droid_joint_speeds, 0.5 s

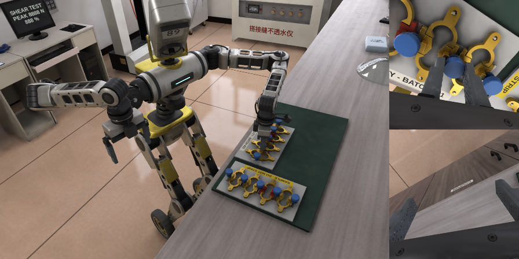R joints 13 115 12 118 -56 100 -149, 292 -362 297, 0 0 -100, 0 100 0, 110. L joints 86 40 -94 106 -95 85 98, 424 147 60, 0 0 -100, 53 -85 0, 26. Torso joints 363. Base. Camera 934 -608 881, -61 48 -63, 66 74 -8

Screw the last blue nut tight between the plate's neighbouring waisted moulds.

[-0.01, 0.03, 0.03, -0.03, 0.03, 0.02, -0.01, 0.00, 0.10, 0.00, -0.08, 0.01, 0.06, -0.03, -2.18, 1.00, -0.013, 0.000, 0.000, 0.000]
